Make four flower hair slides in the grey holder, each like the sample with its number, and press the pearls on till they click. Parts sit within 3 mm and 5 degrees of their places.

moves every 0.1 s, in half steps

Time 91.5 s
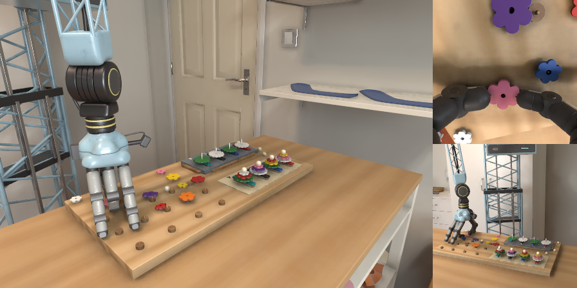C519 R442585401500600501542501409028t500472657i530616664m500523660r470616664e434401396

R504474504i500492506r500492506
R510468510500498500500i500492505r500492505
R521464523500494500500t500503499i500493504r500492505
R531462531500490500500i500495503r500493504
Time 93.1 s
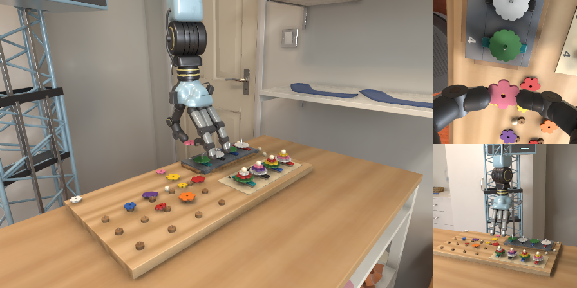C519 R487564448501600501579500438028t500472658i530599674m500523659r470600674e471380454

R571494573500480500500
R569496573498480500500e530508617
R569498573498480500500e526514617
R571500575500478498500e520518607
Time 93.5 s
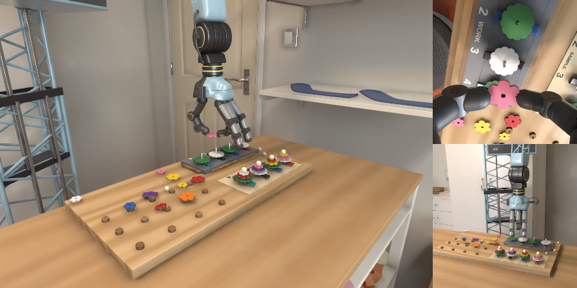C519 R502563464500600501587500451028t500472658i530599674m500523659r470600674e478382479

R571504573500478498500e514520595
R569508573500480500500e511526588
R567512571500480500500e509530580
R564516566498480498500
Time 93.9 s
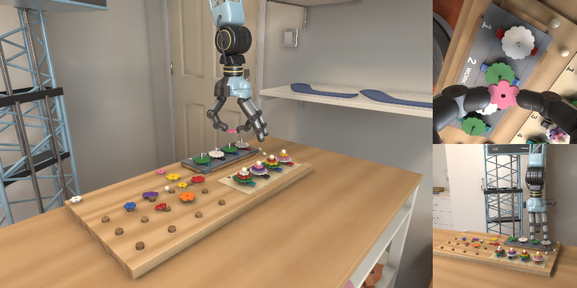C519 R517565480500600501594500466028t500472658i530599674m500523659r470600674e481388500

R554522556498484498500
R540526544500488498500
R525526527502492498500
R512522512
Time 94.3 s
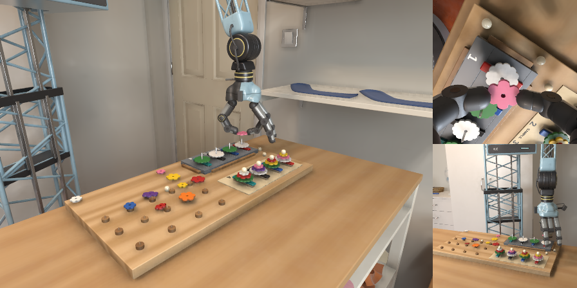C519 R525571488500600501596500473028t500472658i530599674m500523659r470600674e482396509

R504514504500498500500
hold
hold
hold
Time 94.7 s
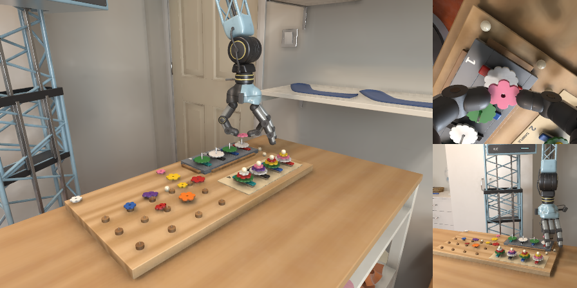C519 R525572488500600501597500474028t500472658i530599674m500523659r470600674e483398509

hold
hold
R496504500
R494510498500500502500
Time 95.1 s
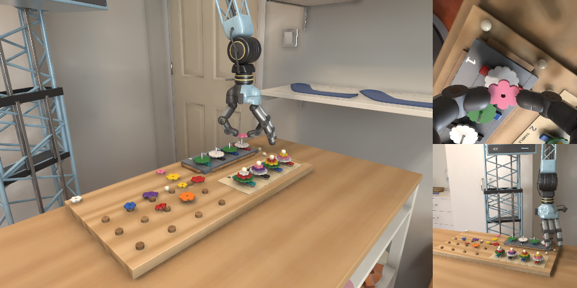C519 R525573488500600501597500474028t500472658i530599674m500523659r470600674e483398509

R494516498
R498520500
R498522500
R498520500
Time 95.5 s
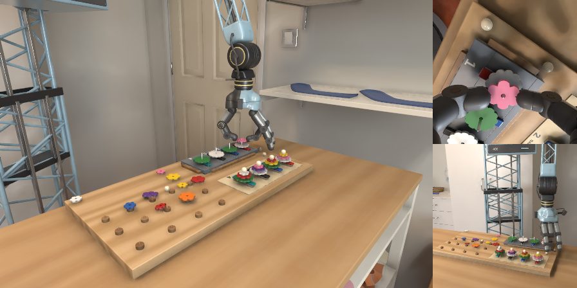C519 R524577488499600501597501474028t500472658i530599674m500523659r470600674e483401509

R500514500
R500510500
R500506500
hold
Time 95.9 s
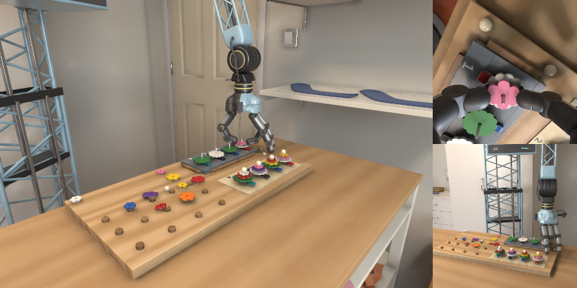C519 R524579488499600501597501474028t500472658i530599674m500523659r470600674e484404509

hold
hold
Rt500502500m500497499
Rt500501500m500499500
Rt500499500m500501500
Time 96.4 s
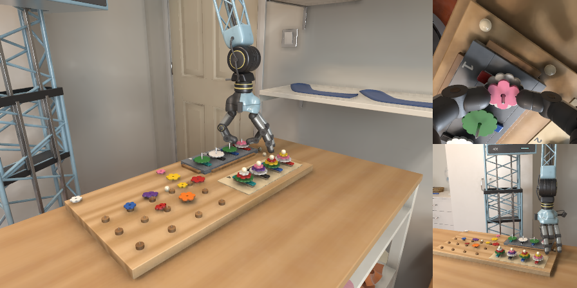C519 R524579488499600501597501474028t500471658i530599674m500523660r470600674e484404508

hold
Rt500499500m500501500
Rt500498500m500501500
Rt500496500m500504500
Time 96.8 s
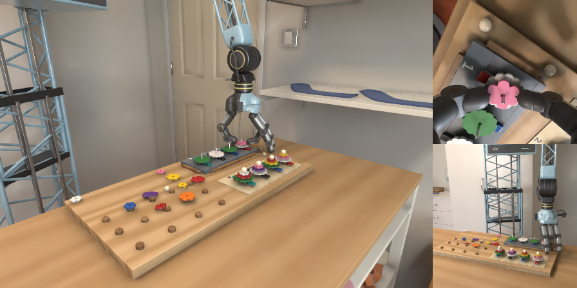C519 R524579488499600501597501474031t500471658i530599674m500525660r470600674e484404508

Rt500495500m500505500
Rt500497500i500510494m500505500r500510494
Rt500499500i500518490r500516490
Ri500518489r500516490
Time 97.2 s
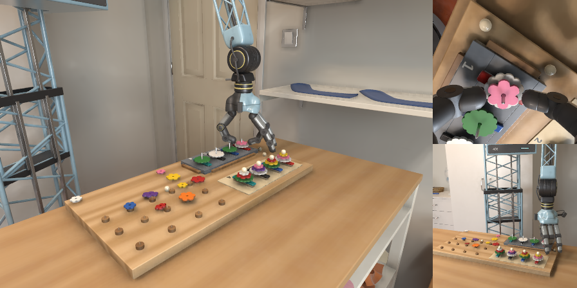C519 R524579488499600501597501474040t500467658i530609669m500530660r470608669e484404508

Ri500513491r500514490
R500498498i500506495r500510492
R500488500
R498478498500502500500i500505496
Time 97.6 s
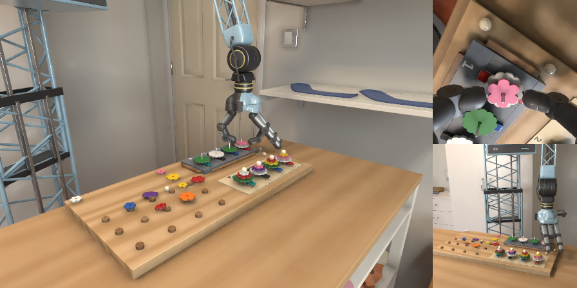C519 R524578488499600501597501474040t500467658i530622660m500530660r470623659e484403508

R492466494500508500500
R486460487500516500500r500501499
R479466477500526500500i500503498
R471480471500534500500
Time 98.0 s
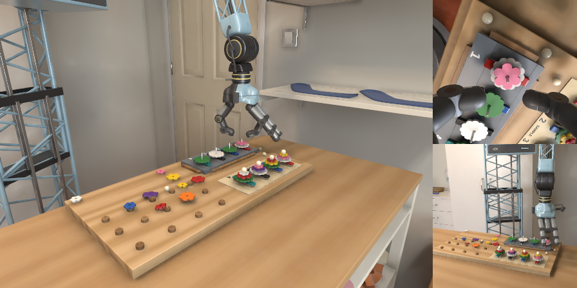C519 R521571485500600501593500463040t500467658i530623658m500530660r470624657e482395507

R469488469500538500500
R471490469500538500500i500501499e498490490
R469492471500538502500
R469496471500538502500
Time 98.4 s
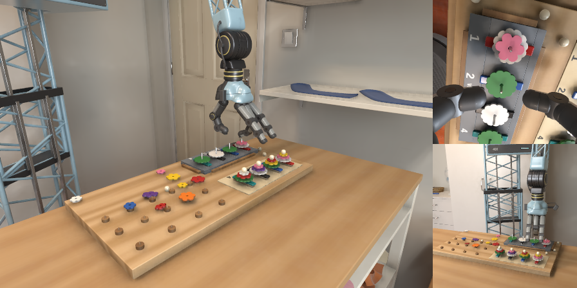C519 R515568479500600501578501438040t500467658i530625657m500530660r470624657e482392504

R469498469500538500500
R469498467500538500500
R469498467500538500500
R469498471500536500500
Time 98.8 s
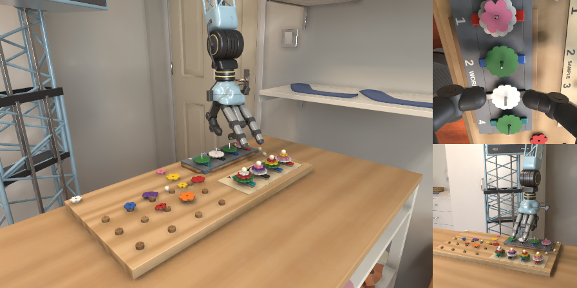C519 R508568472500600501557501418040t500467658i530625657m500530660r470624657e481390499

R469500471500536500500
R469500469500538500500
R469502469500538502500
R469502471500538502500
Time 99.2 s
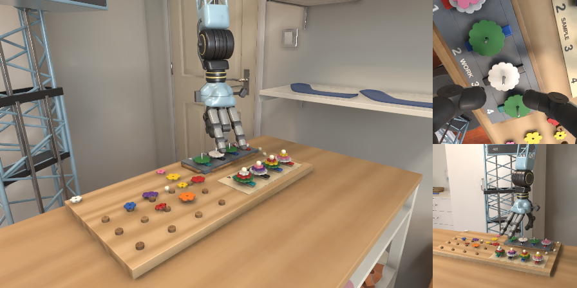C519 R502568465500600501531501405040t500467658i530625657m500530660r470624657e481388492

R467504471500538500500e499500472
R469504469500536500500e497498464
R469504469500536500500e497498462
R469504469500538500500e497500464
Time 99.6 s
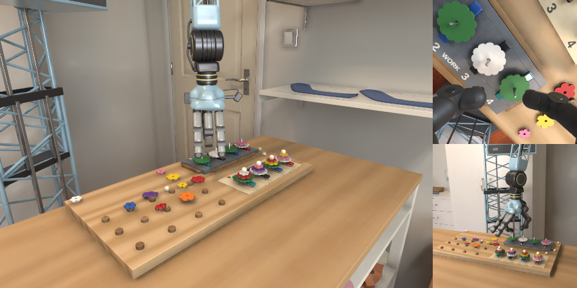C519 R495569459500600501503501400040t500467658i530625657m500530660r470624657e481388485

R469504469500538500500
R469506469500538500500
R469506469500538500500
R467506469500536500500
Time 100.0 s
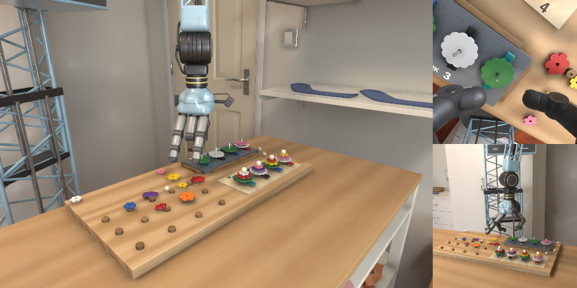C519 R489570452500600501474501403040t500467658i530625657m500530660r470624657e479388475

R469506471500536500500
R469508469500538500500e493506462
R467510471500538500500e493508464
R469510471500536500500e492508460
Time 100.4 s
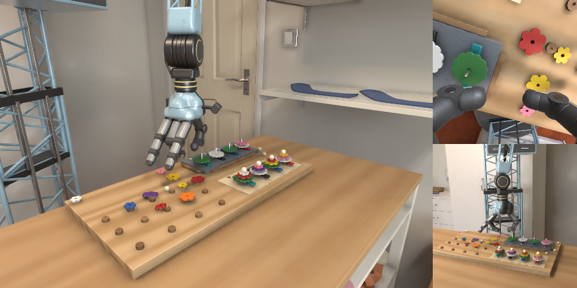C519 R482572446500600501448501415040t500467658i530625657m500530660r470625657e478389465

R469510469500536500500
R469512469500538502500
R469516471500538502500
R471520471500536500500
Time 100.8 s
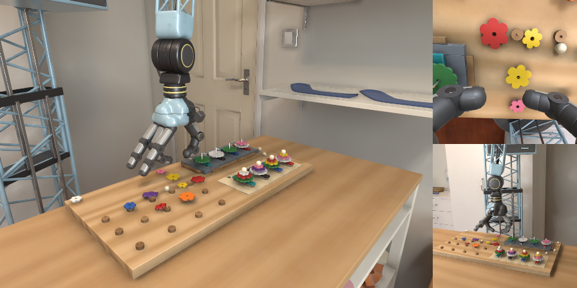C519 R475575439499600501426500433040t500467658i530625657m500530660r470625657e475391456

R477522477500526500500
R487520485498516500500
R494512494498508500500
hold
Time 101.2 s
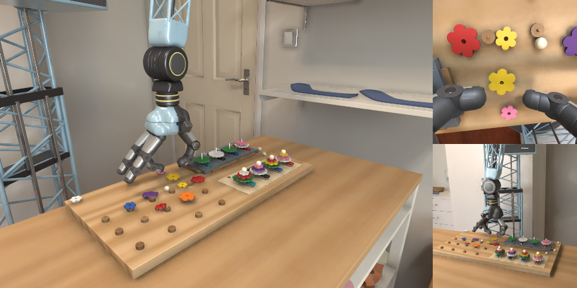C519 R472579435499600501417500444040t500467658i530625657m500530660r470625657e476396456

R500500500
hold
Rt500502500m500499500
R502506500500500498500i500499501m500498500r500499501
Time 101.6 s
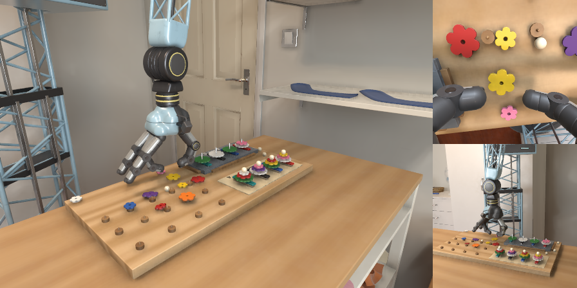C519 R472579435499600500417500444040t500467658i530625657m500530660r470625657e477396456

R504512500t500504499i500493506m500495498r500493506
R504518500t500501500i500500501m500499500r500501500
R504522500t500502500i500499501m500498500r500499501
R500522500t500500501i500503497m500501501r500504497
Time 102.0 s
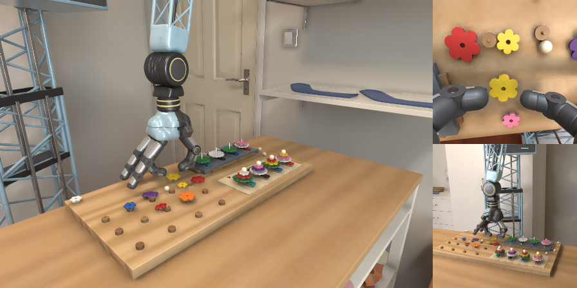C519 R473583435500600501417500444035t500470657i530622659m500528659r470623659e478400457

R500518500i500502498
R502514500
R500510500
hold
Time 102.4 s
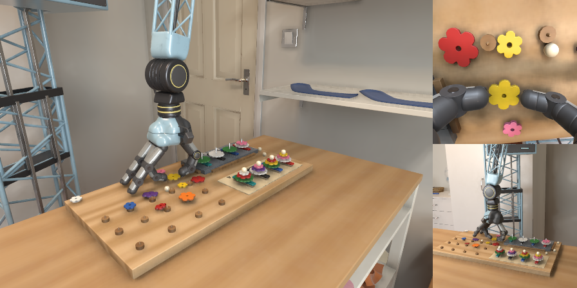C519 R473586435500600501417500444035t500470658i530624657m500528660r470624658e479404458

hold
Rt500502500m500499501
Rt500505500m500495501
R500500500m500495500
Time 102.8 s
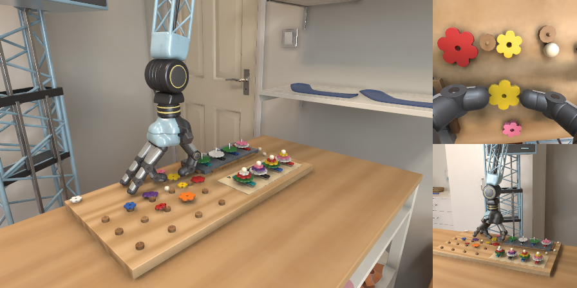C519 R473586435500600501417501444032t500471658i530624657m500527660r470624658e479404458

Rt500504500m500495500
Rt500500499i500499501m500498499r500500499
Rt500501498i500495504m500495497r500497502
Ri500493506r500494505
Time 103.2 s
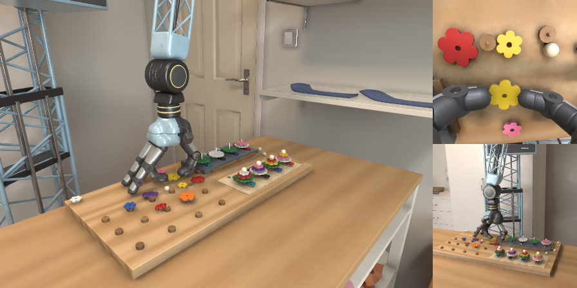C519 R473586435500600500417500444029t500472658i530622659m500525660r470619662e479404458

R500494500t500503499i500492506m500495498r500494504
R500484500i500492506r500495504
R502472502i500492506r500496503
R504464504500496498500i500492505
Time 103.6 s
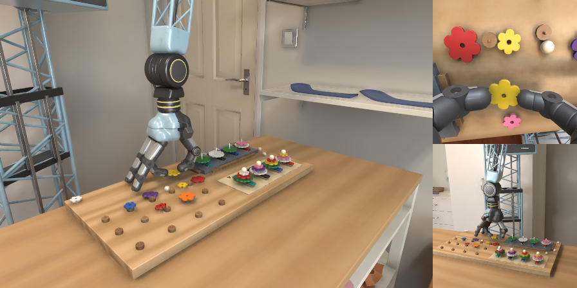C519 R473581436500600500417501444028t500472658i530612667m500524659r470610669e478400458

R515460515500486498500i500492505
R527460529500476500500i500492505r500501499
R539466535500470500500
R541474540500466500500i500494503
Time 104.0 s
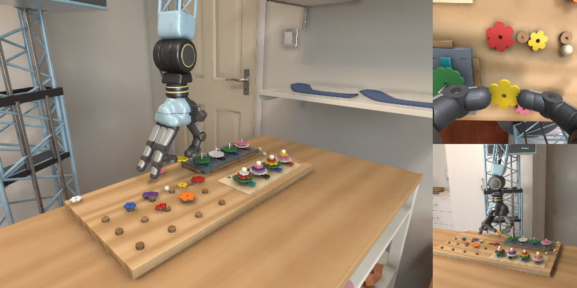C519 R479574442501600500429501429028t500472658i530603672m500524659r470607671e477392462

R542480542500464500500e503480532
R544482544500464500500e512490562
R542484544500464500500
R540488544500464500500
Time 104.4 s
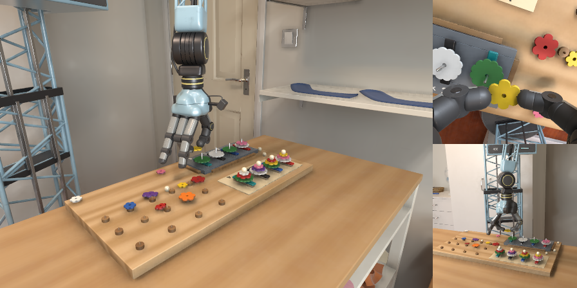C519 R488570451501600500451501413028t500472658i530600673m500524659r470606671e479388473

R540490542500464500500e508498556
R542492542500464500500e508502558
R544492542500464500500e506500558
R542494544500464500500
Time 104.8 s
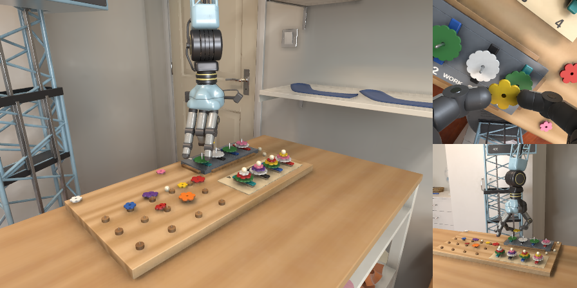C519 R498568460501600501477501403028t500472658i530600673m500524659r470606671e481388486

R542496542500464500500
R542498542500464500500
R544500542500464500500
R542504544500466500500
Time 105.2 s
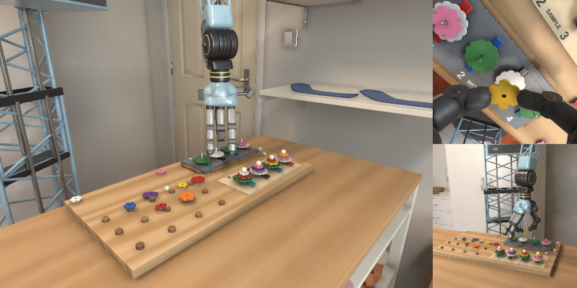C519 R507568470500600501504501400028t500472658i530600673m500524659r470606671e481390498

R540508542498466498500
R537512537498468498500
R525516527500478500500
R515518515500488500500
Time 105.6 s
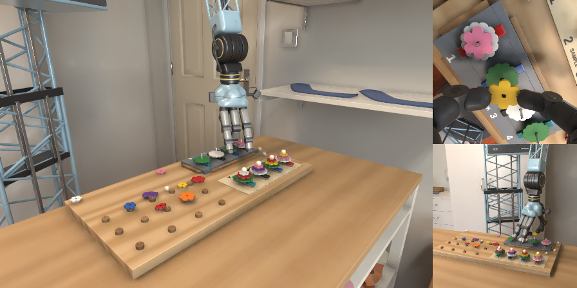C519 R513571477500600500524500403028t500472658i530600673m500524659r470606671e482394506

R508512504500494498500
hold
hold
hold
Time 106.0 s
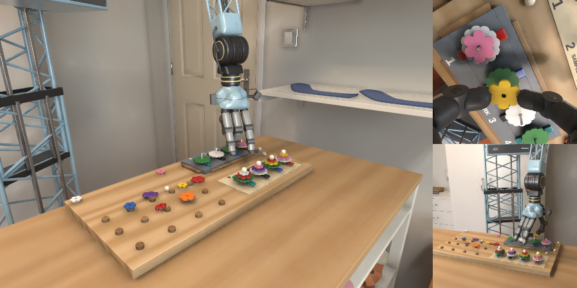C519 R514572477501600500526500403028t500472658i530600673m500524659r470606671e482395505

R496504502502498502500
R494510502
R494516500500498502500
R498520500
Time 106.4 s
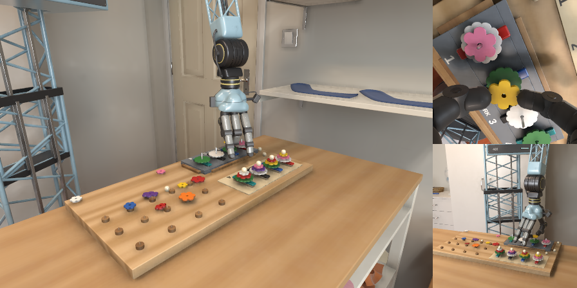C519 R513575477500600501527501404028t500472658i530600673m500524659r470606671e483397505

R500520500
R500518500
R500514500
R500510500
